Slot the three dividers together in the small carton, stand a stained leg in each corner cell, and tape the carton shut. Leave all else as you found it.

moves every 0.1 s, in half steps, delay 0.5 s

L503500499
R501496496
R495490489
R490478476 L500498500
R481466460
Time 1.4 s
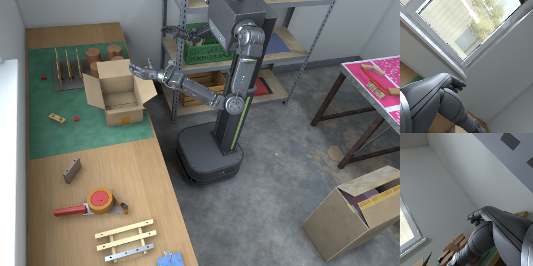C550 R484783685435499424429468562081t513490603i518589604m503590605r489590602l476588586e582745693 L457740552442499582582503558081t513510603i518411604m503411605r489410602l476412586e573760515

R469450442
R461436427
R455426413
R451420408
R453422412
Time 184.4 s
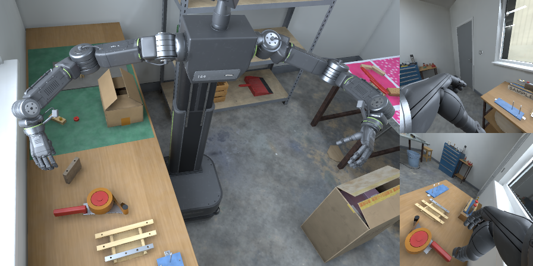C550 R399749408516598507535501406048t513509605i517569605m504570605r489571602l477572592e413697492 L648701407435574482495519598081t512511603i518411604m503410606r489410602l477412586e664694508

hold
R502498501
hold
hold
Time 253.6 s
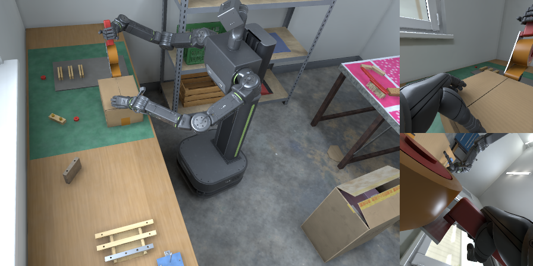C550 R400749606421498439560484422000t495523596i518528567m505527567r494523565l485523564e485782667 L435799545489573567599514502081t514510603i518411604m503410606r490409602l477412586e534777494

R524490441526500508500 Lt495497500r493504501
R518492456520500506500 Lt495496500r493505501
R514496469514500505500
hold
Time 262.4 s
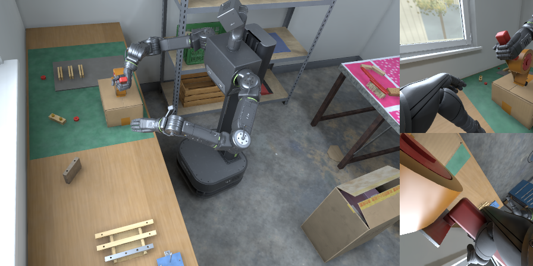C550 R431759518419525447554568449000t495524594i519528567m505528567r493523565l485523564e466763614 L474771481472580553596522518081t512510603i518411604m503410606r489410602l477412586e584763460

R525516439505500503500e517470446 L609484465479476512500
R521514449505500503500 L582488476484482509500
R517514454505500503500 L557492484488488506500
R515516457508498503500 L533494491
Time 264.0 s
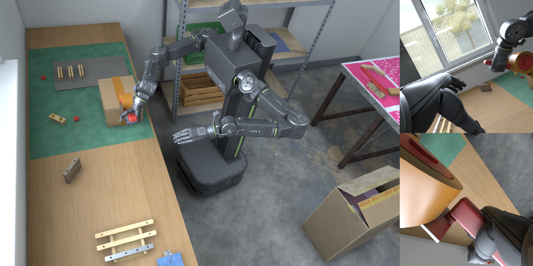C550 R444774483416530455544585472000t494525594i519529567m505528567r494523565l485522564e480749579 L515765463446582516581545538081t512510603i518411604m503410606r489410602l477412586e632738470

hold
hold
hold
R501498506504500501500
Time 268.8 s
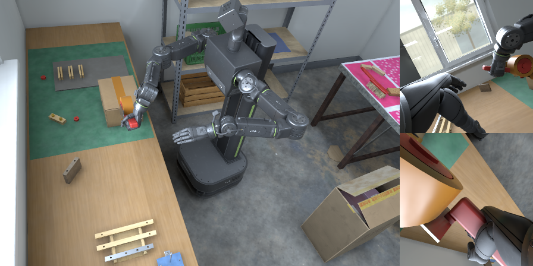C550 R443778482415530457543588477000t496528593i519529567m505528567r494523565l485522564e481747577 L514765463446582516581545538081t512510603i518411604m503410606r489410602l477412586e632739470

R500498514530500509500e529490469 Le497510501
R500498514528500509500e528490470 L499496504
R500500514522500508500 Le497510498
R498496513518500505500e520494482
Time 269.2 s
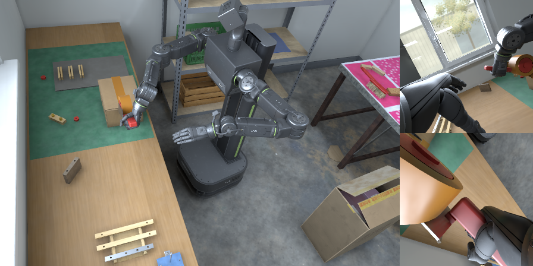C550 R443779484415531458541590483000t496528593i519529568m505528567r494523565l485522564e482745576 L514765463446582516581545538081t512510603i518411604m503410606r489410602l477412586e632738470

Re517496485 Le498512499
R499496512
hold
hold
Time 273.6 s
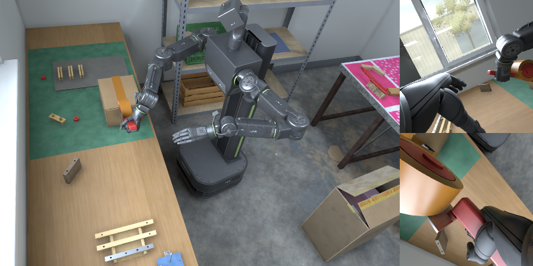C550 R442785487413532462538592491000t497527594i519530569m505528568r494522565l486521564e481747577 L514765463446582517581545538081t512510603i518411604m503410606r489410602l477412586e631739469

R485458550477496491500e469504571
R488466543483496493500e478502557
R490476532491496496500e484500540
R493484524497498498500t496496503e492498526
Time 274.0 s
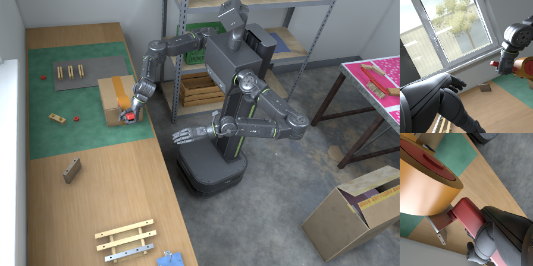C550 R439776494415530456544585473000t497527594i519531569m505528568r494522565l486521564e472746591 L514765463446582517581545538081t512510603i518411604m503410606r489410602l477412586e631739469

R495490518500498500500t496495502e495498514
Rt497497501e498496506
Rt499502499
Rt500505498
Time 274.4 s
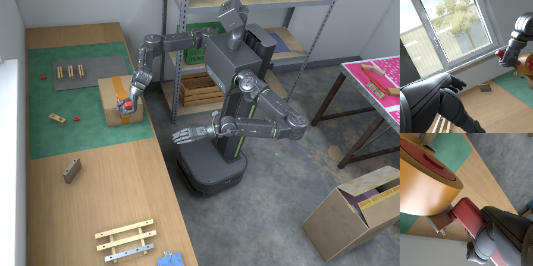C550 R437770499417527451549578460000t497527594i519531569m505528568r494522565l486521564e468747601 L514765463446582517581545538081t512510603i518411604m503410606r489410602l477412586e632740469

hold
hold
hold
hold
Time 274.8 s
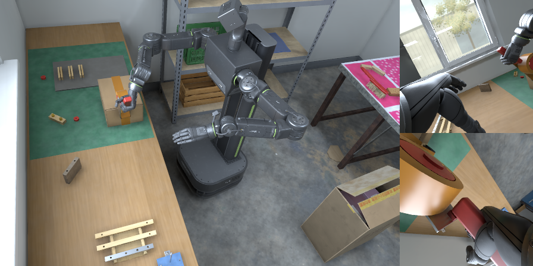C550 R437769501417527451549576458000t494522596i519530569m505528568r494522565l486521564e467747603 L514765463446582517581545538081t512510603i518411604m503410606r489410602l477412586e632740469

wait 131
R504500498509498504500
R509500484511500505500
R518498464512502508500
R527490443512504508500
R530468431510506510500
R531440429509508508500
R526404445507506505500
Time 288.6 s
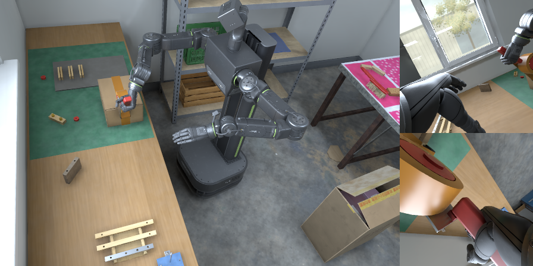C550 R437770500417526451549576458000t495524595i519530569m505528568r494522565l486521564e468747602 L514765463446582516581545538081t512510603i518411604m503410606r489410602l477412586e631740469

R519380469503506499500
R505388503498512489500
R495412533493520478500
R483444554489528470500e492472526
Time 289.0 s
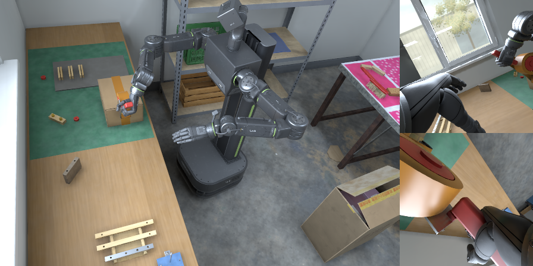C550 R440766490414525455544580460000t495524594i519530568m505528568r494522565l486521564e473744590 L514765463446582516581545538081t512510603i518411604m503410606r489410602l477412586e632740469

R477468565487532467500e481476542
R477482572487532467500e477478552
R478490575487534467500e475484558
R480496576485534465500e477484562
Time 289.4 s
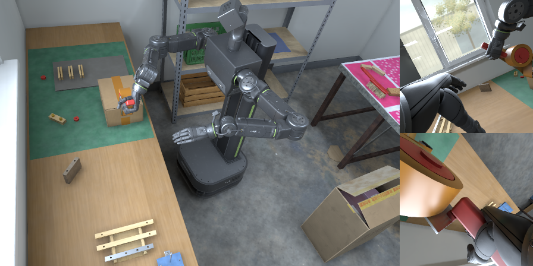C550 R442751486413526459544579458000t495524594i519530568m505528568r494522565l486521564e477735584 L514765463446582516581545538081t512510603i518411604m503410606r489410602l477412586e631740469

R478498577485534465500e477486565
R480502579485534465500e477494565
R479504580486534464500e479504563
R481510581486534464500e479514566
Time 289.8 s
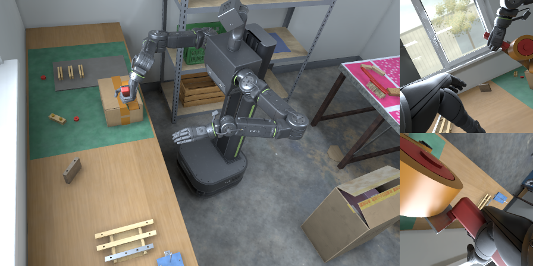C550 R438747498413540472548565442000t495524594i519530568m505528568r494522565l486521564e473732592 L514765463446582517581545538081t512510603i518411604m503410606r489410602l477412586e632739469

R481514584486534464500e480520569
R483518585486534464500e482522572
R483520588486534464500e483524574
R485524589486534464500e487526576
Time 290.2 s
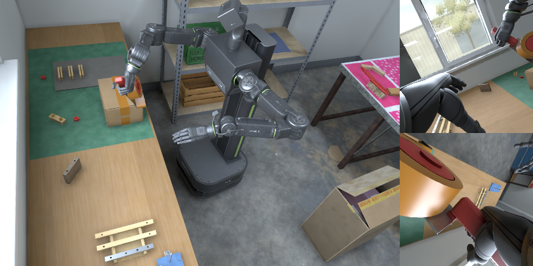C550 R434748510417553483547550427000t495524594i519530568m505528568r494522565l486521564e469731603 L514765463446582516581545538081t512510603i518411604m503410606r489410602l477412586e632740469

R485526589485536465500e490528578
R485528592485536465500e494528583
R487530593486534464500e496530584 Le496496499
R489528597484534463500e500532585
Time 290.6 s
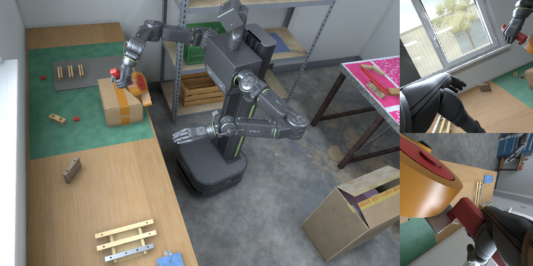C550 R432750521425565491541536417000t495524594i519530568m505528568r494522565l486521564e465734615 L514765463446582517581545538081t512510603i518411604m503410606r489410602l477412586e632740469

R491528598484534463500e504530585
R491530601484534463500e511530593
R493528602484534463500e515524591
R496526604484534463500
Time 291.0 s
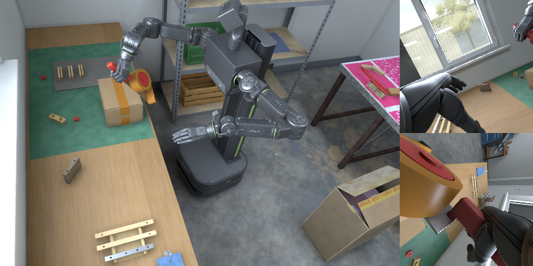C550 R430756535436577498530522407000t495524594i519530568m505528568r494522565l486521564e464738628 L514765463446582517581545538081t512510603i518411604m503410606r489410602l477412586e632740469

R498520605484534463500
R501518608486534464500
R504514607486534464500
R506510601487532467500
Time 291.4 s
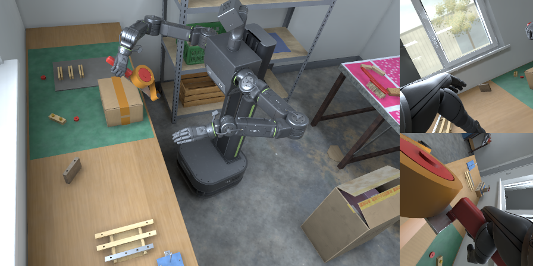C550 R428762553453589500513507401000t495524594i519530568m505528568r494522565l486521564e465743642 L514765464446582516581545538081t512510603i518411604m503410606r489410602l477412586e632739469

R507506589487528469500
R506504569491522474500
R505500549494516481500
hold
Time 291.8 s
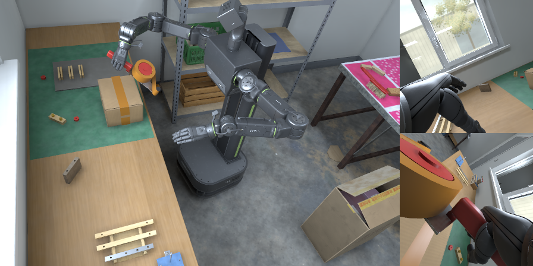C550 R428766569470595499494497400000t494524594i519530568m505528568r494522565l486521564e470746657 L514765464446582516581545538081t512510603i518411604m503410606r489410602l477412586e631739469

R503498514
hold
R503496502498500496500
hold
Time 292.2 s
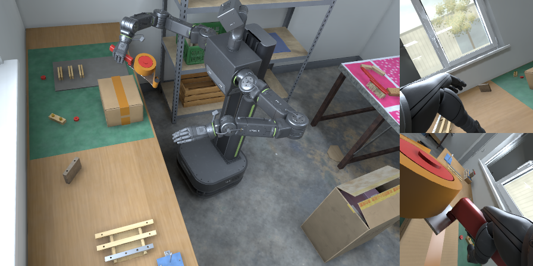C550 R429767580482598496481493402000t494524594i519530568m505528568r494522565l486521564e475748667 L514765464446582516581545538081t512510603i518411604m503410606r489410602l477412586e631739469

R503496502496500495500
hold
R502496501
hold
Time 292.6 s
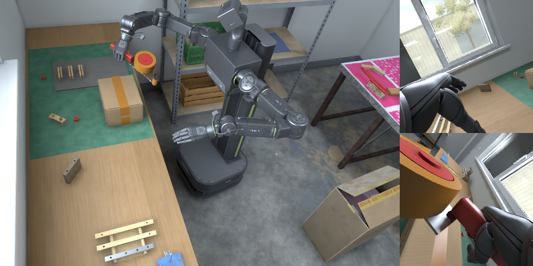C550 R429767583484599496478493403000t494524594i519530568m505528568r494522565l486521564e476748668 L514765464446582516581545538081t512510603i518411604m503410606r489410602l477412586e631739469

hold
hold
hold
hold
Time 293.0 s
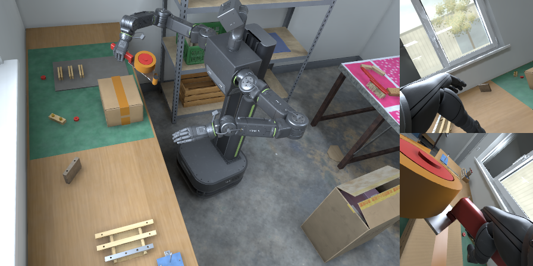C550 R429767583485599495478492403000t494524594i519530568m505528568r494522565l486521564e476748669 L514765464446583516581545538081t512510603i518411604m503410606r489410602l477412586e631739469

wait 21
B501501501
B506503507
B514507517
B522512528
B531518538
B538522548
B544526556
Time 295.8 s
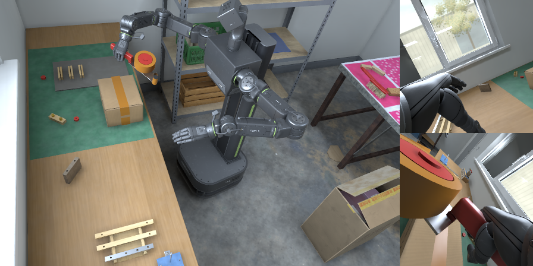C550 R429767582485599495479492403000t494524594i519530568m505528568r494522565l486521564e475748667 L514765463446583516580545538081t512510603i518411604m503410606r489410602l477412586e632739469

B549530563
B554533568
B556534572
B558535574
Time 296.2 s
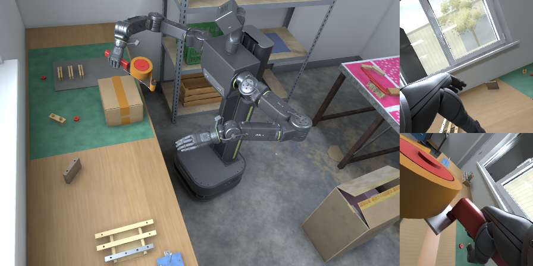C550 R424767558486599493488491401000t494524594i519530568m505528568r494522565l486521564e459748642 L520765448445583511577545545081t512510603i518411604m503410606r489410602l477412586e637740463

B558536575
B558536574
R506494502499500497500 B556535571
B552532567
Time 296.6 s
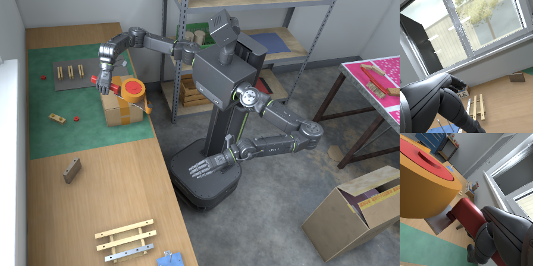C550 R422767498488599491510492401000t494524594i519530568m505528568r494522565l486521564e439748593 L539765411444583499565545561081t512510603i518411604m503410606r489410602l477412586e649739453

B548529562
B543525555
B536521546
B529517536
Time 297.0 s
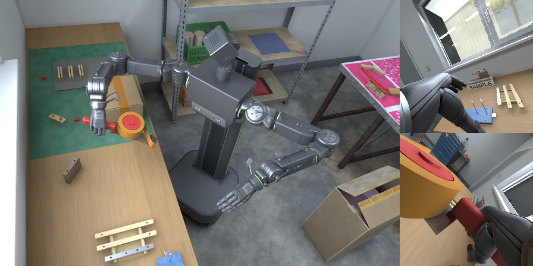C550 R431767445490599488529492405000t494524594i519530568m505528568r494522565l486521564e429748536 L563765383445583488552545573081t512510603i518411604m503410606r489410602l477412586e665739445

B521512526
B512507516
hold
hold
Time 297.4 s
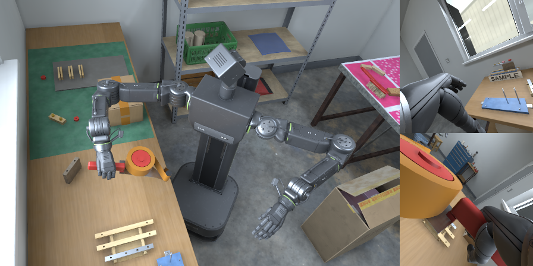C550 R451767396492599487547492412000t494524594i519530568m505528568r494522565l486521564e430748492 L592766361448582477536545581081t512510603i518411604m503410606r489410602l477412586e678739442

hold
hold
hold
R503498499
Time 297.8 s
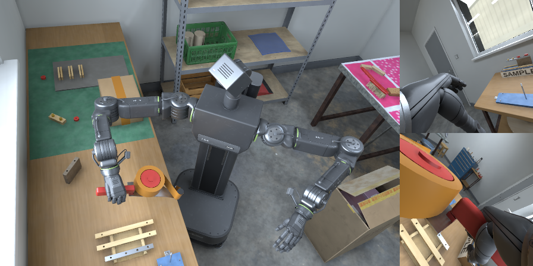C550 R458767383493599486552492415000t494524594i519530568m505528568r494522565l486521564e432748478 L601765356449582475532545583081t512510603i518411604m503410606r489410602l477412586e682739442

hold
hold
hold
hold
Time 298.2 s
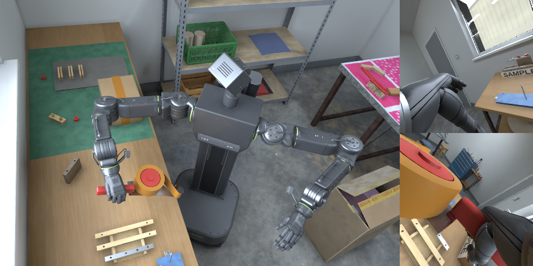C550 R457767384493599486551491415000t494524594i519530568m505528568r494522565l486521564e432748478 L600765356450583475532545583081t512510603i518411604m503410606r489410602l477412586e682739441

hold
hold
hold
hold
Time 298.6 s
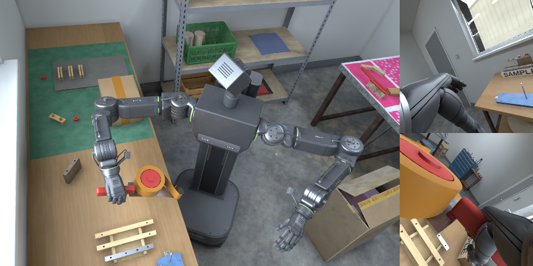C550 R457767384493599486551491415000t494524594i519530568m505528568r494522565l486521564e432748478 L601765356450582474532545583081t512510603i518411604m503410606r489410602l477412586e682739442

hold
hold
hold
hold
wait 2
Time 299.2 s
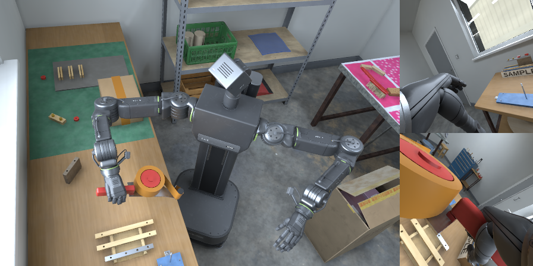C550 R457767384493599486552491415000t494524594i519530568m505528568r494522565l486521564e432748478 L601765356450583475532545583081t512510603i518411604m503410606r489410602l477412586e682739441

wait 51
R495500504
R488504506
R473512511
R458520515
R439532519501502498500
R422542522
R404554526
R393560528499502497500
R385566533
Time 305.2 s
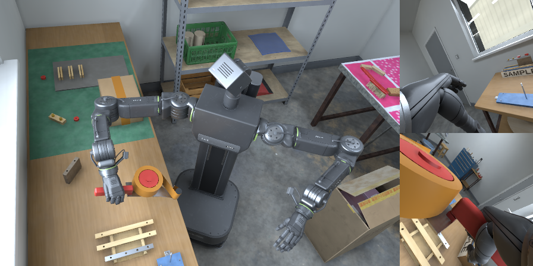C550 R454769385493599486551491415000t494524594i519530568m505528568r494522565l486521564e431749480 L601765356450582475532545583081t512510603i518411604m503410606r489410602l477412586e682739441

R382566533499504497500
R382568533
R382568533501504498500
R385570533501504498500
